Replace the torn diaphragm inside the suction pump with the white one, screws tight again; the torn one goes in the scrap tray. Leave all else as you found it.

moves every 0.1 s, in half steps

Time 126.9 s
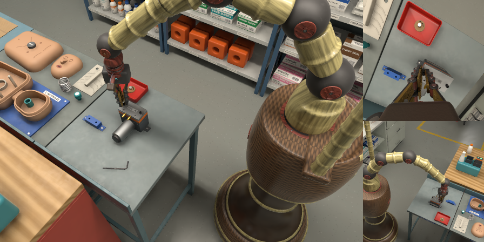C554 R442726436500600500599500484008e525593416

R507496497498616501500
R507496497498616501500
R506496495498618501500
R503496495500618500500
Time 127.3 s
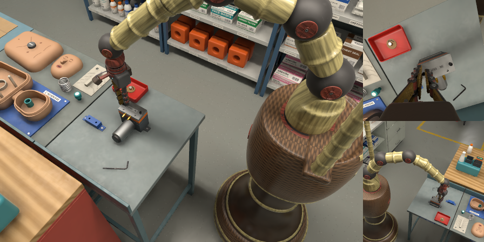C554 R443726435500600500560500420008e526592416

R503496495500608500508
R503496497498568501500
hold
hold
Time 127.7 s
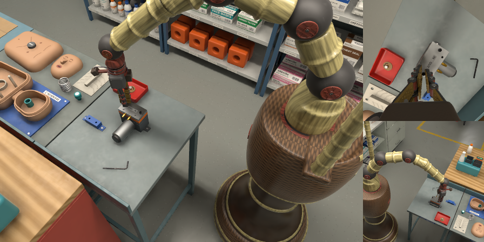C554 R444726434500600500501500400008e526592415

R501496502500500500500
hold
hold
hold
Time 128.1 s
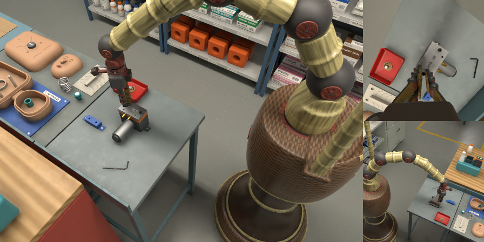C554 R443726434500600500501500400008e526592415

hold
hold
R506498501500492500500
R504496502500452500500
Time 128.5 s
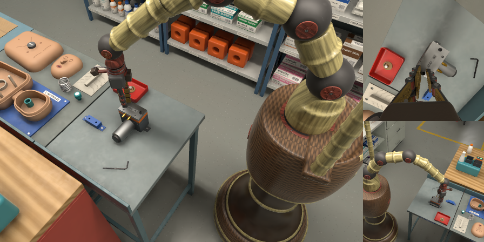C554 R443726434500600500503500400016e526592415

R502496506500408500500
R501496507500388500500
R499496506500384500500
R498496504500382500500
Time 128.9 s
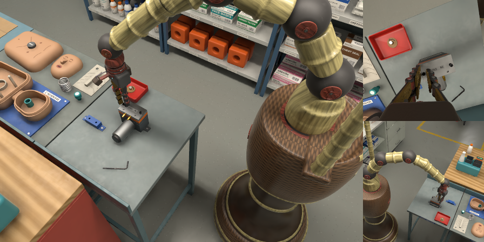C554 R443726435500600500563500423016e525592416

R498496504500382500500
R497498503500384500500
R496496501500384500500
R497496500501382502500
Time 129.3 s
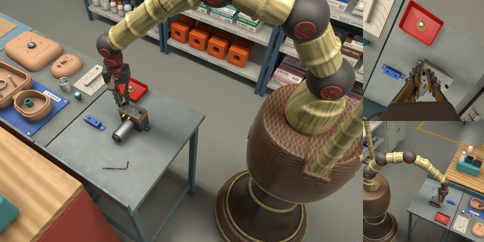C554 R442726436500600500600500510016e525593416

R497496500501382502500
R497496497500384500500
R499496496500384500500
R499496496500384500500
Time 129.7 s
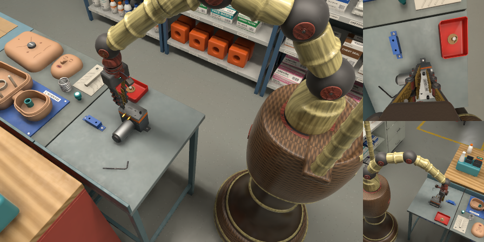C554 R441726435500600500556500583016e524593416

R501496494503384500500
R502496496503384500500
R503496495500382500500
R506496495500382500500
